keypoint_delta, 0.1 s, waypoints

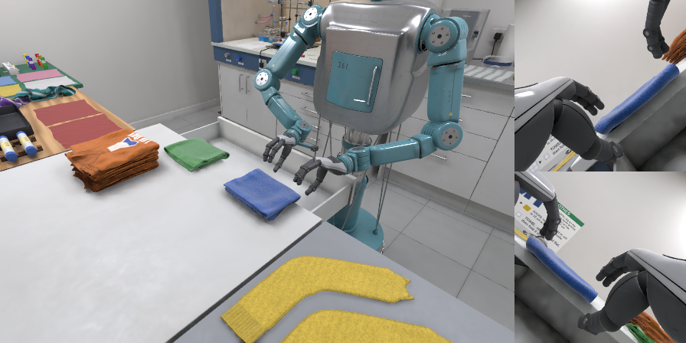R 51 520 860, -47 60 -65, -36 -80 -48, 62, tips 15 8 124, 21 85 125, 4 85 125. L 140 521 735, -68 60 -42, 51 80 32, 62, tips 15 -8 124, 21 -85 125, 4 -85 125. Base. Camera 1364, 0 54 84, 100 0 0

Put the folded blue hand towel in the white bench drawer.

R494494486507510513498509503t500500500i500500500m500500500 L495505494495495499501502502t500501500i500500500m500500501 B500500500
